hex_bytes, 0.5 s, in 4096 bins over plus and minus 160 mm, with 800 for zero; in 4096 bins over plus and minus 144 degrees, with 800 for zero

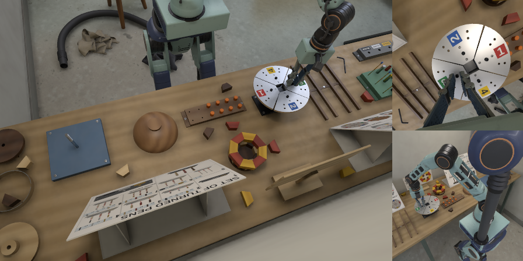R 432 717 593, -1 100 0, -100 -1 -8, 17. Base. Camera 1662, 7 89 45, 100 -8 0

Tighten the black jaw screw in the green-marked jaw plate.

8057FF7FC7FE7FD488E0B800800800
